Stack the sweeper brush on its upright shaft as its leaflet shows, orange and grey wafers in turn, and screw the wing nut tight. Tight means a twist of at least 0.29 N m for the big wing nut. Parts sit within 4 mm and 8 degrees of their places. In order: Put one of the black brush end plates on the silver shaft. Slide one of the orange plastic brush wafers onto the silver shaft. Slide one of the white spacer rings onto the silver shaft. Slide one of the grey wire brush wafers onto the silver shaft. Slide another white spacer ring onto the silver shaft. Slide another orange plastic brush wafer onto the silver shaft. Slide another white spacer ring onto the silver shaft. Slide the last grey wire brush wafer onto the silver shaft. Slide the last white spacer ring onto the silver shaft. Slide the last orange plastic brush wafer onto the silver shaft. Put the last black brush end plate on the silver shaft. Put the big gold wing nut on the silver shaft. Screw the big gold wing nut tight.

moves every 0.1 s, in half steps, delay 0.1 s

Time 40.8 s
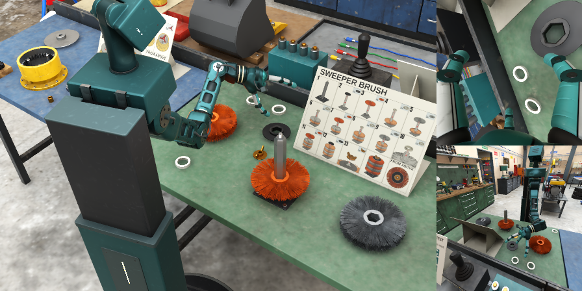C543 R532783621563576515422561517148t500416652i565537653m416548646e460769556

R530526521501502502500
R538532525
R533528523503502501500
R518516511
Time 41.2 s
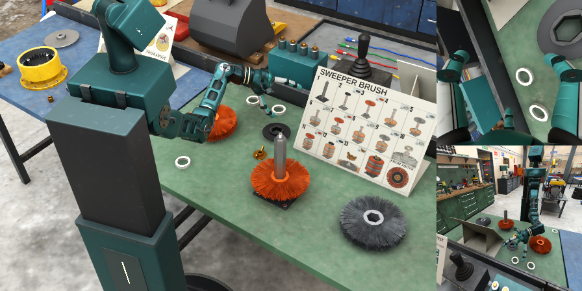C543 R538788625563577515422560518148t500416652i565537653m416548646e463766559

R505504503
hold
hold
Ri486492502m512493506
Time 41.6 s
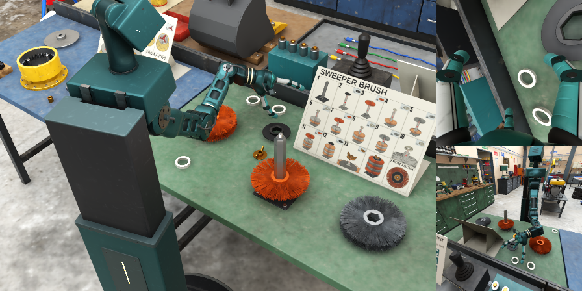C543 R539790626563577515422560519148t500416652i565537653m416548646e464764560

Ri479488503
Ri480488502m511493505
Ri483490501m508495502
Ri484491501m506496501
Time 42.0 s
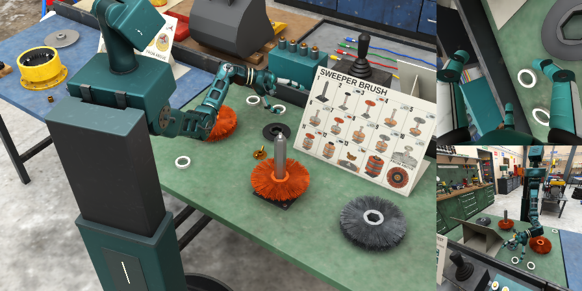C543 R539790626562577515422560519130t500416652i545526655m428541652e464764560

Ri486492500m506496500
Ri486492499m506496500
Ri486492499m506496500
Ri486492498m506496500
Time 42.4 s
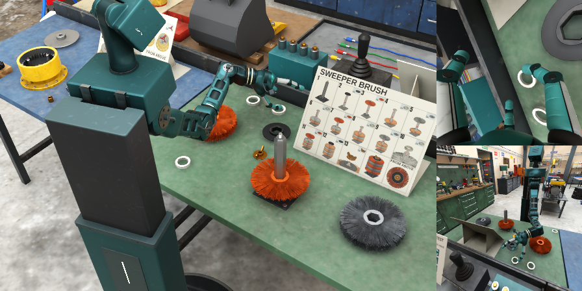C543 R539790626562577515422560519110t500416652i529516655m437537653e464764560

Ri486492498
Rt500499500i490494498
Rt500498500
R500504500t500498500
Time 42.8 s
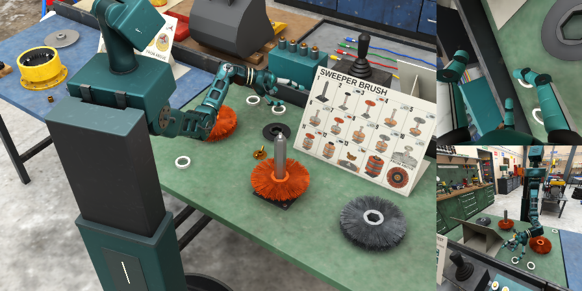C543 R539790626562577515422560519096t500415652i514508653m441534653e464764560

R501524502t500498500
R501548504
R501562504
R501564502
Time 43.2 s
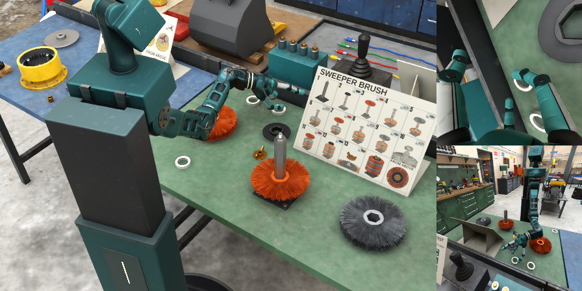C543 R540797626562577515422560519096t500412652i512507653m442534653e464764560

R500550500
R500532500
R500514500
hold
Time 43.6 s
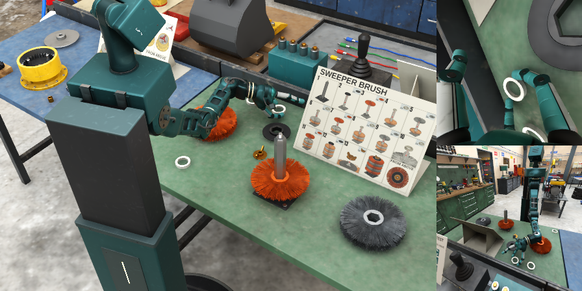C543 R540806627563576515422560519096t500412652i512507653m442534653e464763561

hold
Rm518490501
Rm520489501
hold
hold
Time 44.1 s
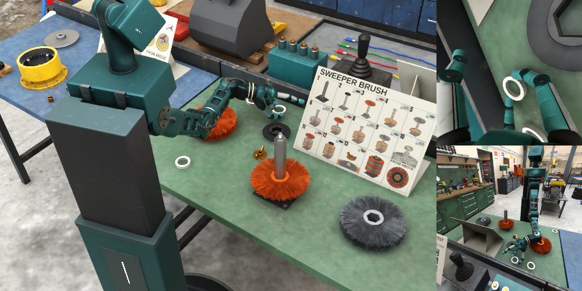C543 R540806627562577516422560519090t500412652i513507653m450529654e464763561

Ri498499499
R500502500i497498498
hold
Ri496497497
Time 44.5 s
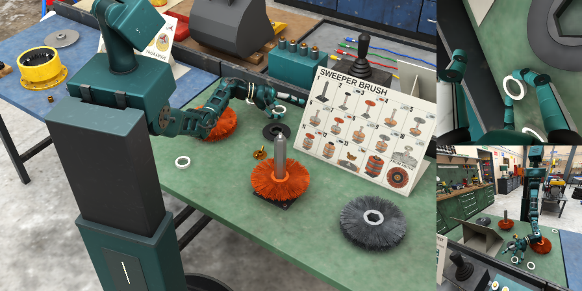C543 R540806627562577515422560519089t500412652i513508653m451528654e464763561

Ri495497497
hold
hold
R500490500
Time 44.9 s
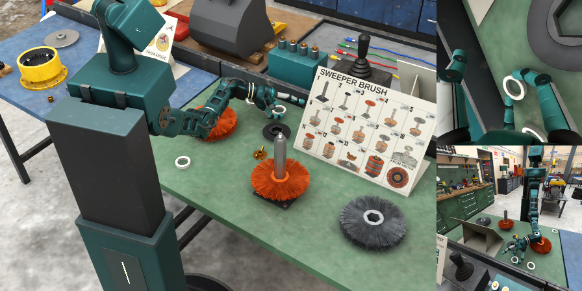C543 R540806627562577515422560519089t500412652i513508652m451528654e464763561

R500476500
R497456499500504500500
R495440491500510500500
R485426474499518498500
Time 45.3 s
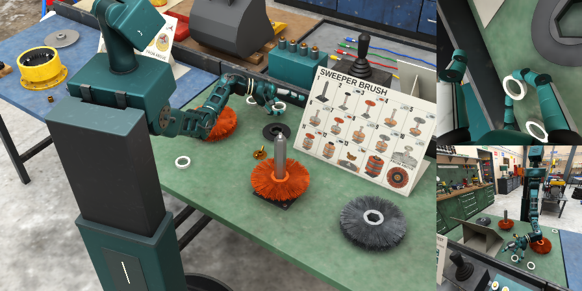C543 R539800626563577514422560521089t500412652i513508652m451528654e464764561

R477420451499524498500
R472418429497530499500
R472416412497532499500
R477420400498530501500
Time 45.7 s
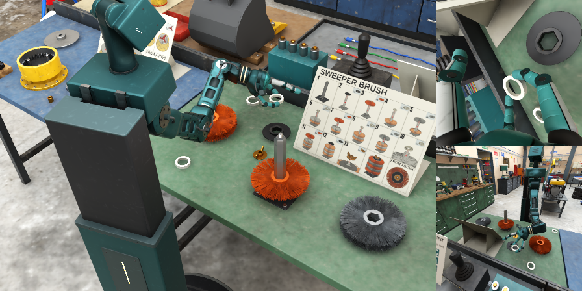C543 R534782614565576502428560534089t500412652i513508652m451528654e462765560

R485426393498530501500
R492430389498528501500
R496432387498526501500
R499434384499526503500
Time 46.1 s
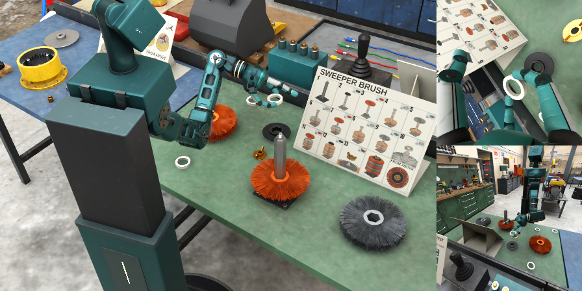C543 R531767591564576489436560548089t500412652i513508652m451528654e461769555

R499434384498526501500
R496434383498524501500
R494436384498524501500
R494438382499524498500
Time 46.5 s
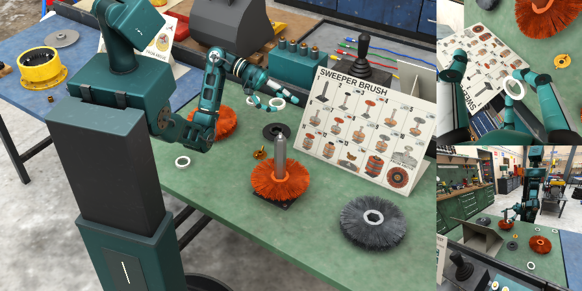C543 R530753566560577479444559558089t500412652i513508652m451528654e465770552

R492440382499522498500
R491446381497522499500
R489456381497522499500
R491474393497520499500
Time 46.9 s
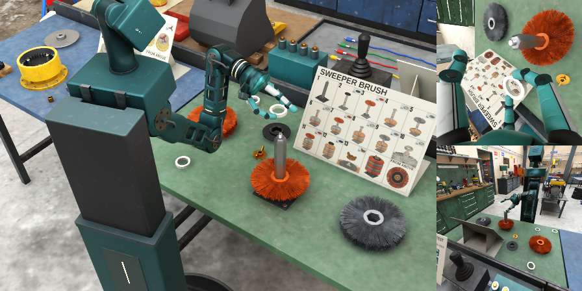C543 R528741541557577470454559566089t500412652i513508652m451528654e472769550

R494492413497516499500
R500510437498512501500
R504518461498510501500
R502514482
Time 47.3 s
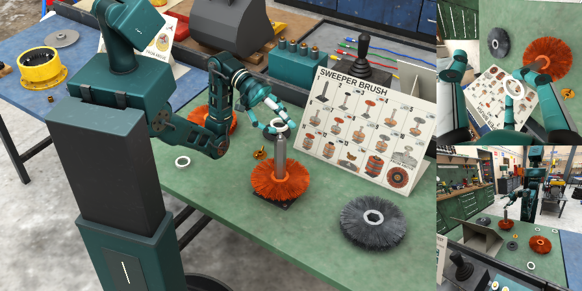C543 R527741524553577465461559570089t500412652i513508652m451528654e477770545

hold
R500500500
hold
R500502500
R500516500503500501500
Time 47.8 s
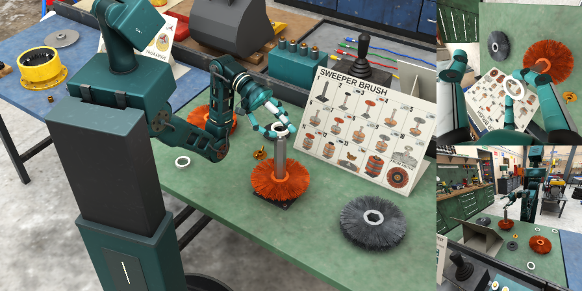C543 R527742523553577463462560570089t500412652i513508652m451528654e477771543

R501530497
R501534497
R500530500
R500528500
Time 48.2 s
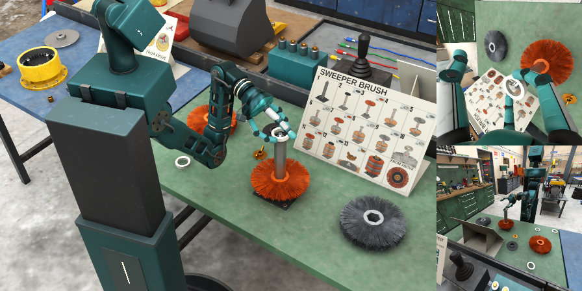C543 R527748523552577464462559571089t500412652i513508652m451528654e474775539

R500528500501500502500
R500536500
R500548500
R499562498
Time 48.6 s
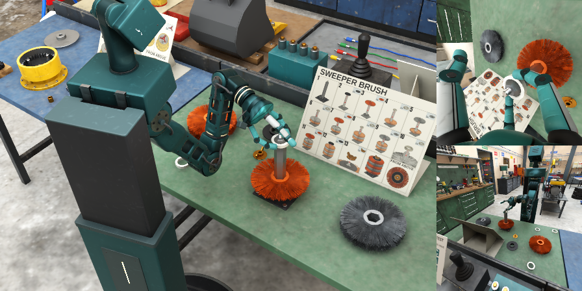C543 R527755523552578464461559571089t500412652i513508652m451528654e470778535

R500570500
R500574500
R498576501
R498576501
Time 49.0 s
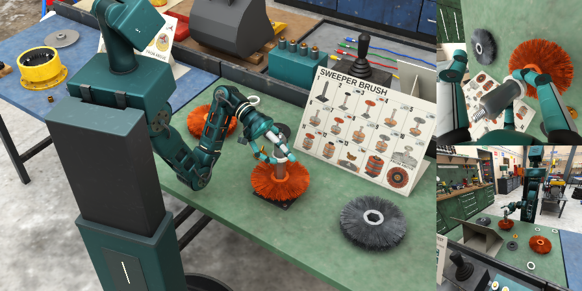C543 R527770523552578464461559571089t500412652i513508652m451528654e462785526

R500572500
R500562500
R500548500
R500534500
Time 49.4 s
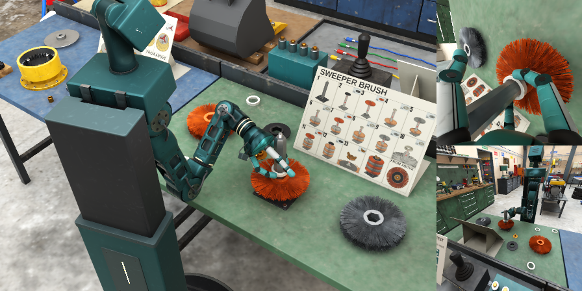C543 R527785523552578464461559571089t500412652i513508652m451528654e454788518

R500522500
hold
R500502500
hold
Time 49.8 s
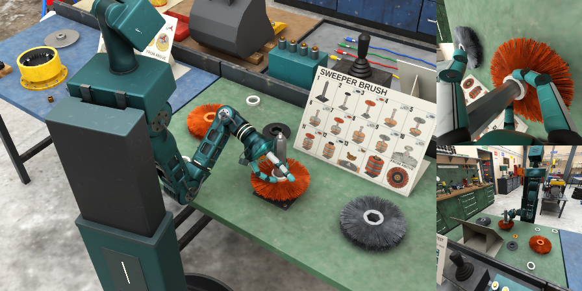C543 R527789523552578464461559571089t500412652i513508652m451528654e452789515

hold
Ri510506499m490506500
Ri509505499m491505501
Ri508505498m490506500
Ri505503501m491505500
Ri501500501m491505499
